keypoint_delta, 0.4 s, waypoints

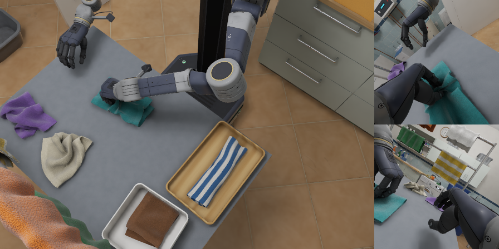R -407 1019 656, -14 78 -61, -35 -61 -71, 40, tips 15 19 124, 21 74 125, 4 74 125, -13 75 122, -28 77 109. L -255 1077 548, -2 100 1, 81 3 -58, 11, tips 15 -29 125, 22 -54 126, 4 -57 127, -13 -49 122, -28 -49 109. Base. Camera 1099, 0 93 37, 100 0 0

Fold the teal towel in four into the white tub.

R500500500502503503499497496t500500500i500501500m500500500l500499500 L503500498560502457439499543t500535499i499457500m500457499r499454501l499452497 B500500500
